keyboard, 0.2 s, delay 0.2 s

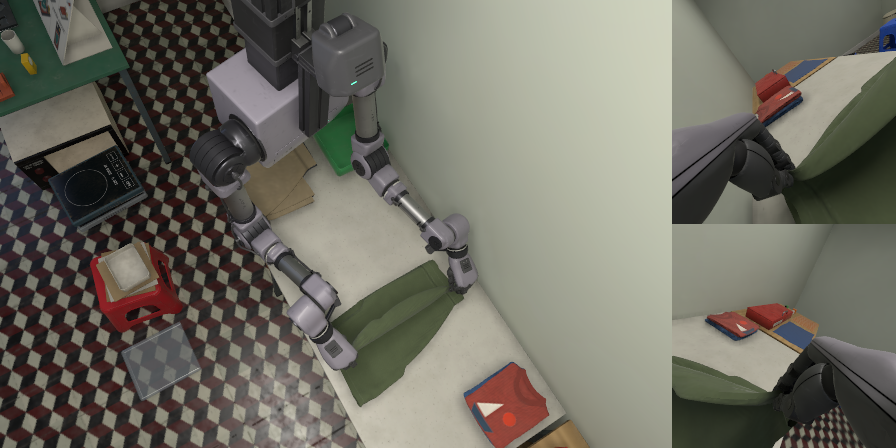R 124 1436 201, 28 96 1, 60 -16 -78, 0, tips 13 37 124, 21 50 125, 5 50 125, -11 47 122, -28 48 109. L 457 1556 422, -1 99 -17, -45 15 88, 0, tips 11 -37 124, 20 -48 125, 5 -52 127, -11 -47 122, -28 -49 110. Base. Camera 1641, 5 93 37, 100 -6 0

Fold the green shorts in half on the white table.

R> d9 f19 s15 i1 e1 j3 L> d3 f6 s2 i3
